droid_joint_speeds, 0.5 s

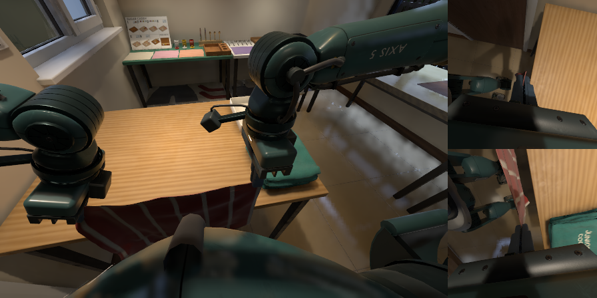R joints 119 39 -99 132 -62 82 0, 274 -110 1042, -9 0 -100, 100 -2 -9, 2. L joints 127 42 -116 137 111 -97 -5, 272 230 1021, -8 44 -89, 100 0 -8, 2. Torso joints 387. Base. Head -10 46. Camera 109 -14 1316, 68 -12 -72, -17 -99 0

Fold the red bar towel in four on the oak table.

[-0.25, -0.06, -0.32, -0.08, -0.69, -0.24, -0.02, 0.99, -0.30, -0.11, -0.25, -0.14, -0.66, 0.24, 0.08, 0.99, -0.001, 0.000, 0.000, 0.000, 0.00, 0.00]
